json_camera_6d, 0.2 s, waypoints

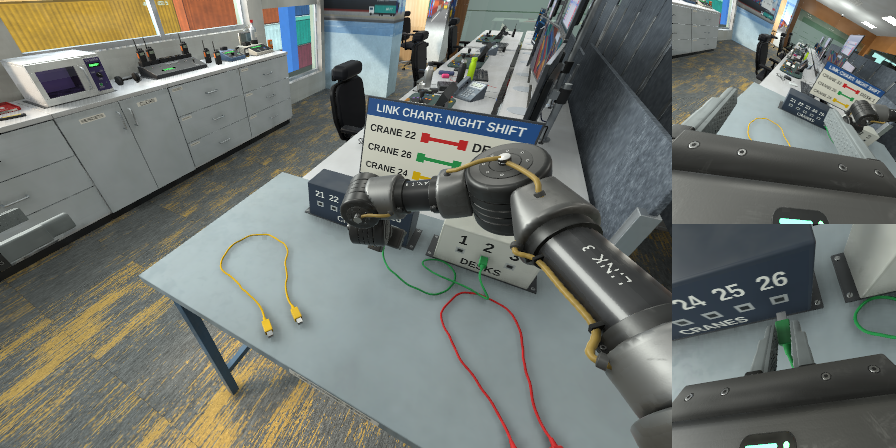R 142 33 788, 35 12 93, 87 32 -37, 17. L -400 -4 382, 36 -54 76, 92 7 -38, 110. Base. Camera 1453, 0 -77 -64
{"right": {"position": [0.142, 0.033, 0.788], "rotation": [0.337, -0.941, -0.006, 0.875, 0.316, -0.367], "gripper": 0.017}, "left": {"position": [-0.400, -0.004, 0.382], "rotation": [-0.151, -0.836, -0.527, 0.922, 0.073, -0.380], "gripper": 0.110}, "base": [0.000, 0.000, 0.000]}

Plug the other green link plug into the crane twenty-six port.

{"right": {"position": [0.149, 0.026, 0.799], "rotation": [0.329, -0.944, -0.003, 0.878, 0.307, -0.367], "gripper": 0.000}, "left": {"position": [-0.401, -0.004, 0.382], "rotation": [-0.151, -0.836, -0.527, 0.922, 0.073, -0.380], "gripper": 0.110}, "base": [0.001, 0.000, 0.000]}
